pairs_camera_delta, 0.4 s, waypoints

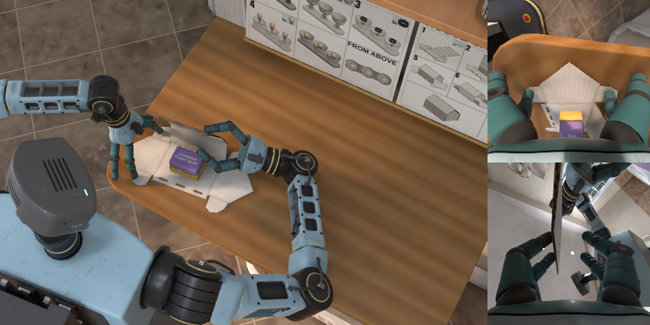R -81 -46 1640, -95 -28 -17, -30 95 13, 37, tips 18 -27 131, 19 27 131, -19 27 131, -19 -28 131. L -251 -30 1807, 25 53 81, 41 -82 41, 112, tips 19 89 118, 19 -89 117, -19 -66 131, -19 67 130. Camera 1582, -5 -46 -88

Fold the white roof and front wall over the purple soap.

R: position x=-7 y=+3 z=-28 rotation rx=+4.1 ry=-11.6 rz=-1.5 grip=-1 thumb thumb_x=+0 thumb_y=+1 thumb_z=+0 index index_x=+0 index_y=+0 index_z=+0 middle middle_x=+0 middle_y=-1 middle_z=+0 ring ring_x=+0 ring_y=+1 ring_z=+0 | L: position x=+0 y=+2 z=+5 rotation rx=-0.3 ry=-0.6 rz=+0.3 thumb thumb_x=+0 thumb_y=+0 thumb_z=+0 index index_x=+0 index_y=+1 index_z=+1 middle middle_x=+0 middle_y=+6 middle_z=+2 ring ring_x=+0 ring_y=-7 ring_z=+3
